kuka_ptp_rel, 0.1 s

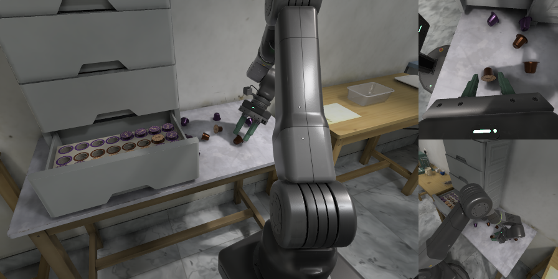R joints 26 51 74 31 81 43, 506 -159 35, -9 61 -79, 99 15 0, 45. Torso joints 324. Base. Camera -117 287 536, 74 -37 -57, -45 -89 -1

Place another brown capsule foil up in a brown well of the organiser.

PTP_REL {A1 -0.02, A2 0.30, A3 0.03, A4 0.04, A5 -0.29, A6 -0.16}
